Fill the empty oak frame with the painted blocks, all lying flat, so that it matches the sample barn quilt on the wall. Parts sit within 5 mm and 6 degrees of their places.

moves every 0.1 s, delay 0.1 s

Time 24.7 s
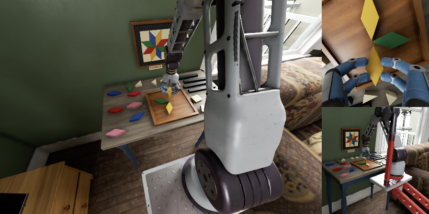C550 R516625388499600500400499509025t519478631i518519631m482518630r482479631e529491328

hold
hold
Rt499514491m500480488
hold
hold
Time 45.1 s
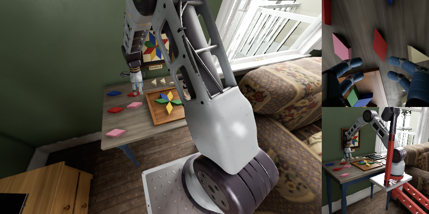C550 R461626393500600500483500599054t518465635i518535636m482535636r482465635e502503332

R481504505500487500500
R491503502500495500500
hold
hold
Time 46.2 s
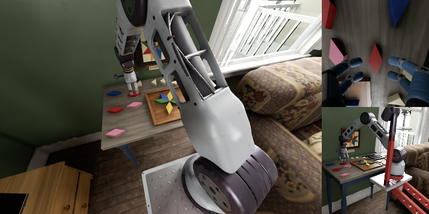C550 R453628395500600500466500594054t518465635i518535636m482535636r482465635e496508333

R500502500t500502498i500499498m500499498r500501498
R500505500t500506496i500496495m500496495r500505495
R500510500t500505496i500496495m500496495
R500514500500499500500i500496497m500496497r500504497
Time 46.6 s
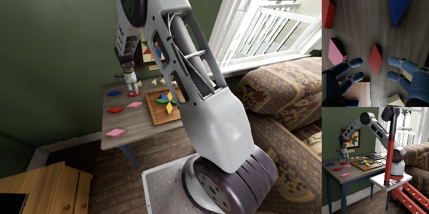C550 R453629395500600500466500594050t518467633i518534634m482534634r482466634e496509334

R500515501t500500499i500496499m500496499r500504499
R500514500i500496500m500495500r500505500
R500511500t500501500i500495500m500495500r500505500
R500507500t500502500i500495500m500495500r500505500
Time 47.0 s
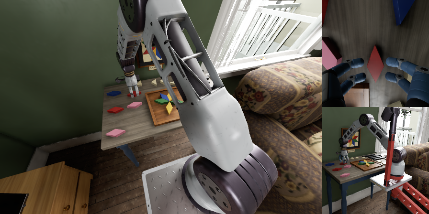C550 R453635395500600500465500594043t518470631i518529631m482529631r482472631e495512336

Rt500505500i500495500m500495500r500505500
Rt500506500i500495500m500495500r500505500
Ri500495500m500495500r500505500
Rt500504500i500495500m500495500r500505500
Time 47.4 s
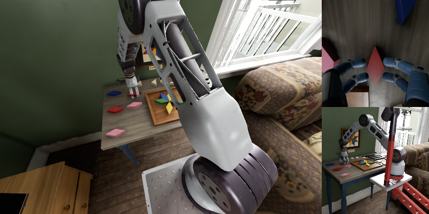C550 R453636395500600500465500594033t518474631i518523631m482523631r482478631e494513336

Rt500503500i500495500m500495500r500505500
Rt500504500i500498500m500495500r500501500
Rt500504500i500500499m500500499
Rt500500499i500497499m500498499r500502499
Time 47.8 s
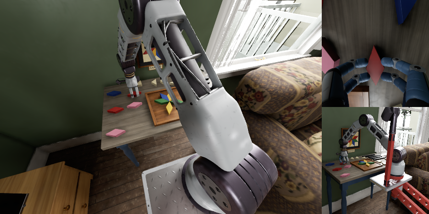C550 R453636395500600500465500594025t518478631i518520632m482519632r482480631e494513336

R500500500t500505497i500489495m500489495r500511495
R500496500t500510494i500482490m500482490r500517491
R501490500t500509495i500483491m500483491r500517491
R502481499
R506474496500499500500
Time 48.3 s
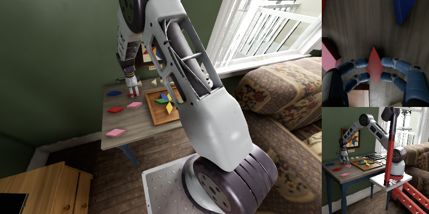C550 R453634395500600500465500594025t518479631i518520631m482519631r482480631e495511335

R517475489500496500500
R529482482500494500500i500484492
R542491475500492500500
R551497470499491500500
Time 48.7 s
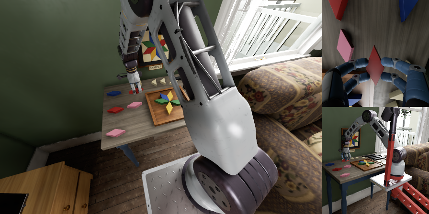C550 R461625390500600501460499592025t518478631i518520631m482519631r482480631e501502330

R555499467499490500500
R555499466500489499500t500511494i500482490m500482490r500519490
R554500467500489499500t500512493i500480489m500480488r500521488
R551502469500490499500t500514492i500478487m500478487r500523487
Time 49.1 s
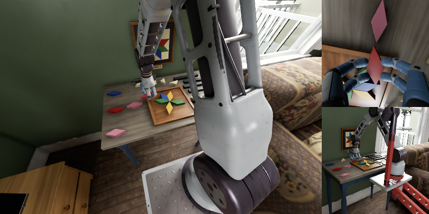C550 R484624377499600500446499584025t518478631i518520631m482519631r482480631e514490322

R542504475500492499500
R530504481499494500500t500512493i500480489m500480488r500521488
R517504489499497500500t500511494i500482491m500482490r500519490
R508502496t501510495i500484492m500484491r500517491
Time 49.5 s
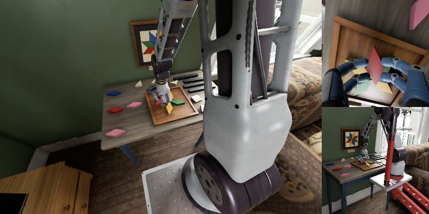C550 R503625366499600500436499577025t518478631i518520631m482519631r482480631e523485316

hold
R500500500
hold
hold
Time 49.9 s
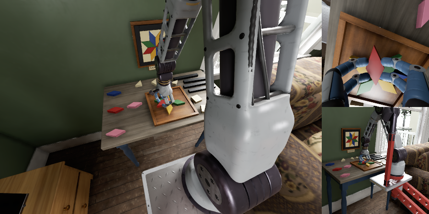C550 R505626365499600500436500576024t519479631i518520631m482519631r482480631e524484316

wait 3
R500502500
R500504500
R499507500
R499510500
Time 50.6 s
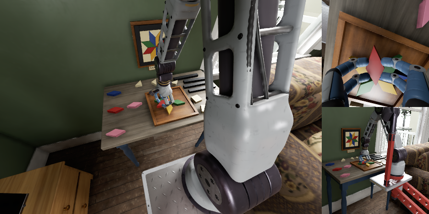C550 R505627365500600500436500576024t519480630i518520631m482519631r482480631e523485317

R500511501
R500510501
R501507501
R503504502
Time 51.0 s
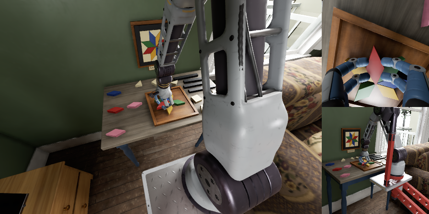C550 R504631365500600500436500577024t519480631i518520631m482519631r482480631e522487320

R503502502
R502501502
hold
R500500500
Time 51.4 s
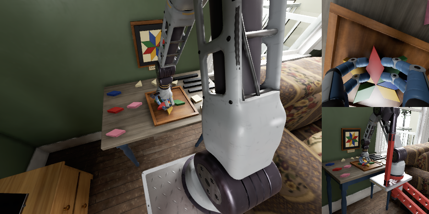C550 R505632366500600500436500576024t519480631i518520631m482519631r482480631e522488322

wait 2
Rt499507496i501487494m501487494r501513493
Rt500502499i500495498m500495498r500505498
R500499500t500499500i500501500m500501500r500499500
R500498500
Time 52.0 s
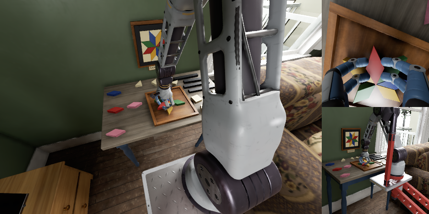C550 R505632366500600500436500576024t519479631i518520631m482519631r482480631e522488322

R499496500t500499500i500502500r500499500
R496493500500501500500t500498500i500503500m500503500r500497500
R488488499500503500500t500495500i500506500m500506500r500494500
R477486498500504500500t499492500i500508499m500509499r500492499
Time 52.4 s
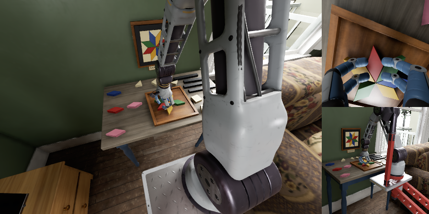C550 R505630366500600500436500577027t519478631i518521631m482520631r482479631e522487320

R463488496500506500500t499490502i500510500m500511500r500490500
R452493495500509500500t499491504i500510504m500511504r500490504
R445497495500510500500t500494504
R442500494500510500500
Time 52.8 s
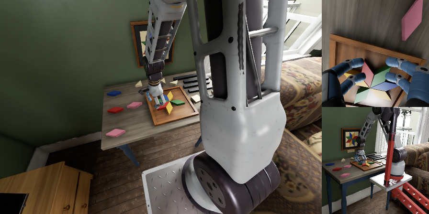C550 R490626364500600500444500583047t518468633i518531632m482531632r482469632e516486316

R441500494499511500500
R440500494500511501500
R440500494500511501500
R441500494500510501500
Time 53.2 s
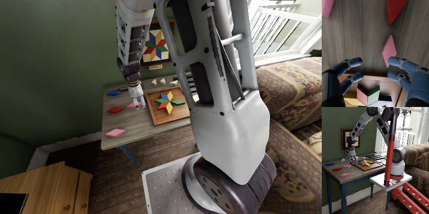C550 R464625361501600500458500591054t518465635i518535635m482535635r482465635e502491314

R444502495500510501500
R448503495500510501500
R458505496500508501500
R470505497500505501500
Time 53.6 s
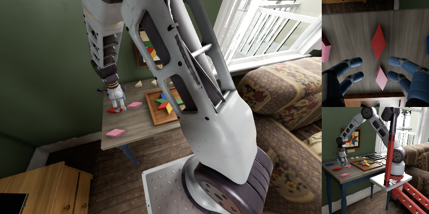C550 R439626358500600500473500596054t519465635i518535635m482535635r482465635e489497314

R483504499
R493502499500501500500
R498501500
hold
